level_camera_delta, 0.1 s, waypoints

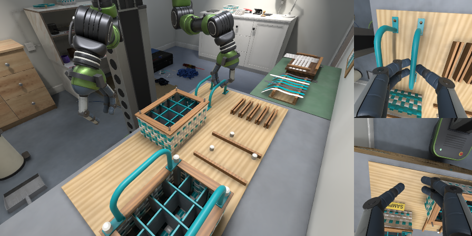R -233 313 405, 0 100 0, 39 0 92, 34, tips 0 -26 146, 12 25 147, -12 25 147. L 184 373 692, -12 99 10, 76 16 -63, 9, tips 0 14 146, 12 -13 147, -12 -13 147. Base. Camera 1273, -2 64 77, 100 3 0

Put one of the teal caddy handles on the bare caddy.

R501500500500500500499t500500500i500501500m500501500 L500500500500499500491t500477486i500519490m500518490 B501500500
